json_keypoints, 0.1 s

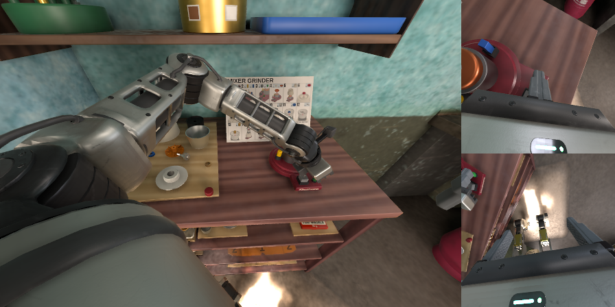R 374 -145 257, 0 0 -100, 0 -100 0, 110. L 533 63 58, 54 -31 -78, -52 -86 -1, 0. Head 42 42. Camera 100 56 435, 56 50 -66, 66 -75 0
{"right": {"points": [373.7, -145.3, 377.3, 374.1, -80.1, 257.4, 374.0, -210.1, 257.3]}, "left": {"points": [468.5, 100.7, 151.8, 527.5, 54.5, 57.6, 537.9, 71.6, 57.8]}, "head": [0.725, 0.725]}

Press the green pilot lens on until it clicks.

{"right": {"points": [376.8, -145.5, 376.9, 377.0, -80.3, 257.0, 376.6, -210.3, 256.8]}, "left": {"points": [470.3, 100.8, 160.1, 526.7, 55.6, 63.9, 537.0, 72.7, 64.0]}, "head": [0.722, 0.725]}
